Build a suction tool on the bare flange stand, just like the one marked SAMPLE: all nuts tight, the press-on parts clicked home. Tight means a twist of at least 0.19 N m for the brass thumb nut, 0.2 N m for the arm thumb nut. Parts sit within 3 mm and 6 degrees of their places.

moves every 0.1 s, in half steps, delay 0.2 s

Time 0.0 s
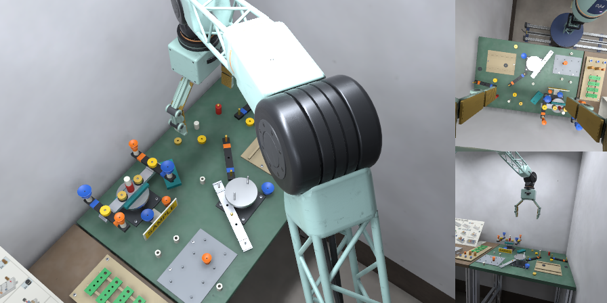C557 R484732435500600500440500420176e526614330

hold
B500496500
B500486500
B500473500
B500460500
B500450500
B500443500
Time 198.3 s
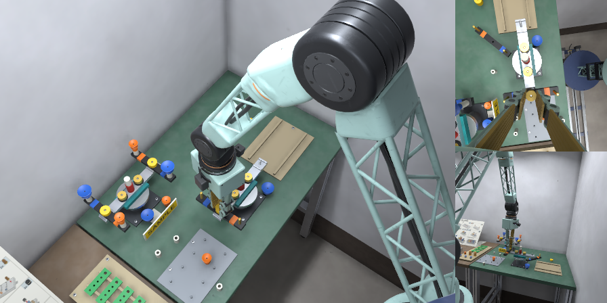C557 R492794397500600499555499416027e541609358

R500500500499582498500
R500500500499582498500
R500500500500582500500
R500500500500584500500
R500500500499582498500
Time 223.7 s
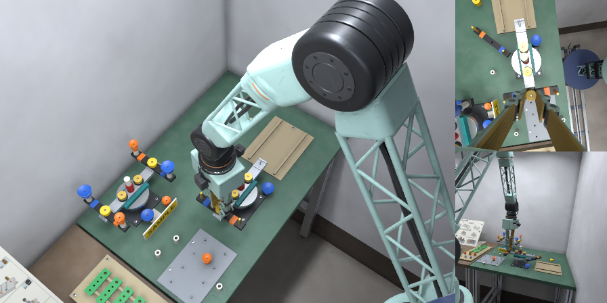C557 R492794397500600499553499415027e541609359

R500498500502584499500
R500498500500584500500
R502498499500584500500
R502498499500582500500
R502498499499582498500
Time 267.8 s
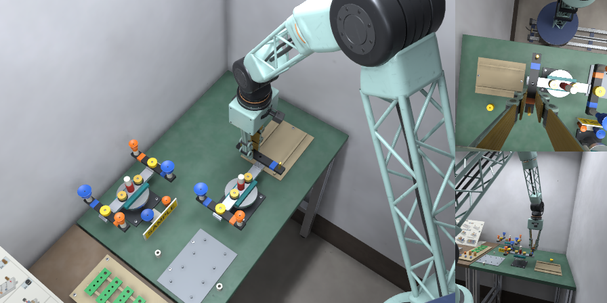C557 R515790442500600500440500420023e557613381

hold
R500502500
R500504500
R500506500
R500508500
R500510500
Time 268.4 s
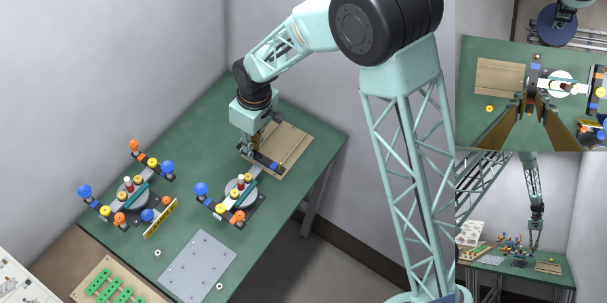C557 R516791442500600500440500420023e556613382

R500512500
R500510500
R500510500
R500508500
R500510500
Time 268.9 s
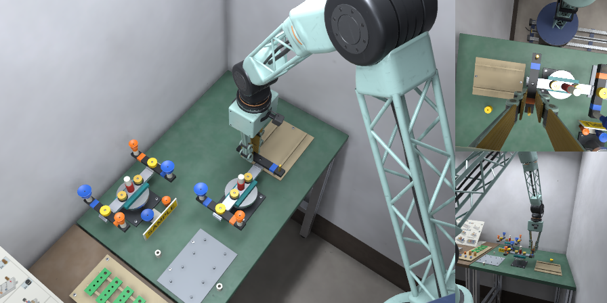C557 R516794442500600500440500420023e555615383

R500510500
R500510500
R500510500
R500510500
R500508500
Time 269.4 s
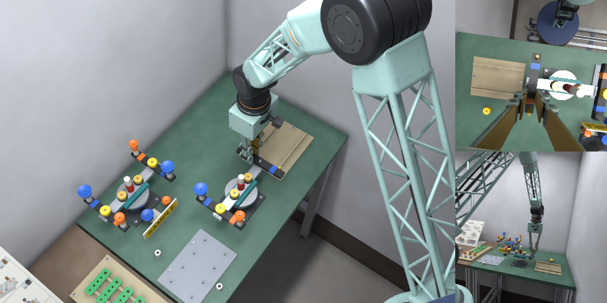C557 R516797442500600500440500420023e554616385

hold
R500502500
hold
hold
R500500500
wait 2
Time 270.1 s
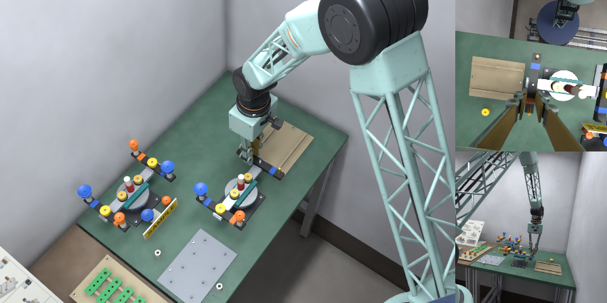C557 R516798442500600500440500420023e553617386

hold
R500500500500500500510
R500500500500500500508
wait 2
R500494500
R499476503
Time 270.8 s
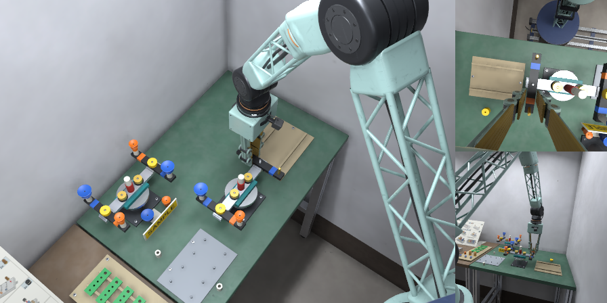C557 R516798442500600500440500420031e553617386

R501454512500498500513
R502432532500494500500
R501428559500486500500
R502442590499474498500
R501466613499464498500
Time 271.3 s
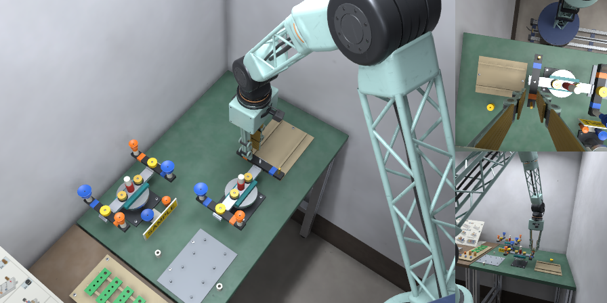C557 R516787446500600500443500418036e558612382

R502488626500458500500
R502504626500456500500
R503526623503456501500
R501552613504458499500
R503580587506462501500
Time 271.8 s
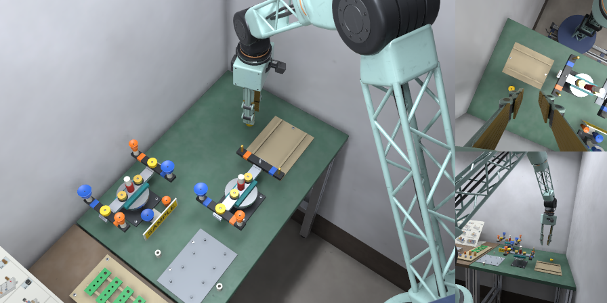C557 R516780473500600498470498405044e559620395

R501604562506470501500
R502616532506482501500
R501610512
R500590500
R500562500
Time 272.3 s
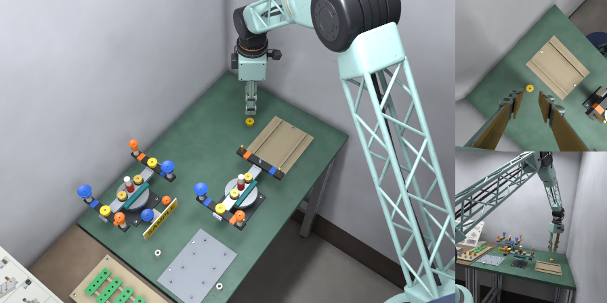C557 R516804493501600497500497400044e554643417

R500532500
R499514498
hold
hold
hold
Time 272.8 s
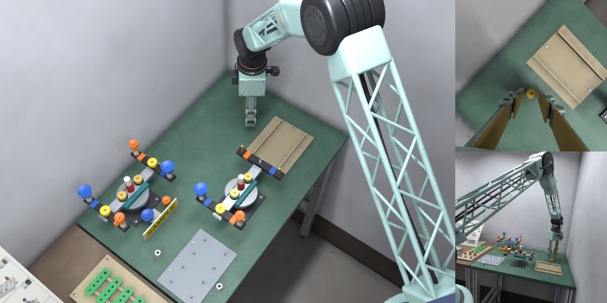C557 R516816493500600500500500400044e552647419

R500512500500498500500
R500524500
R500530500
R500522500
R500512500
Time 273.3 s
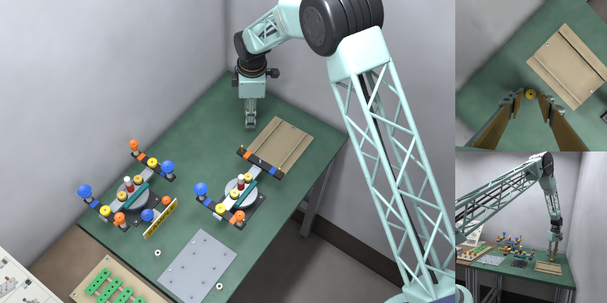C557 R516819493500600500501500400044e552649421

hold
R500500500
R500500500501500502474
hold
hold
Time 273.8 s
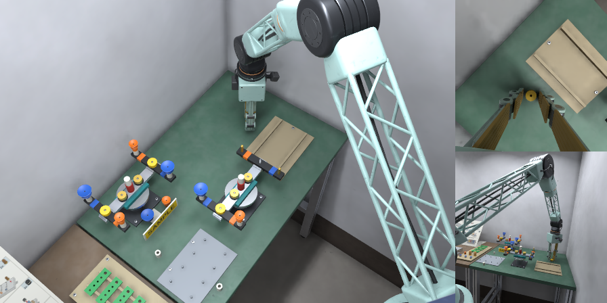C557 R516821493500600500501500400044e551650422

hold
hold
hold
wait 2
R500480500
R500454500
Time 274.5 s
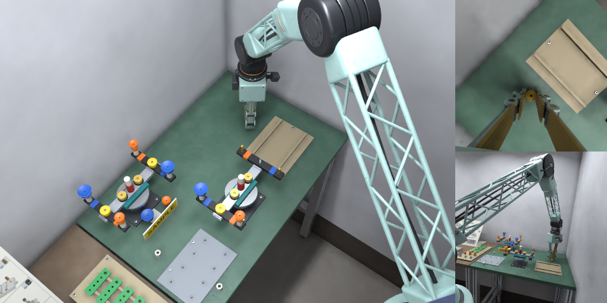C557 R516821493500600500501500400028e552649421

R499420498
R499400496499494498500
R502390482499470498500
R505394468499446498500
R506416448497430499500
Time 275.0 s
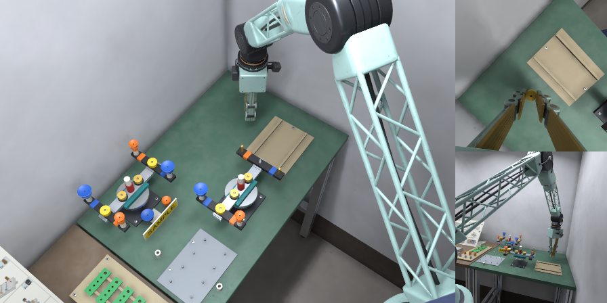C557 R516807493499600501503501400028e554641415

R506440433496422498500
R507464421496420498500
R510478414496420498500
R509490410496420498500
R510498407496420498500
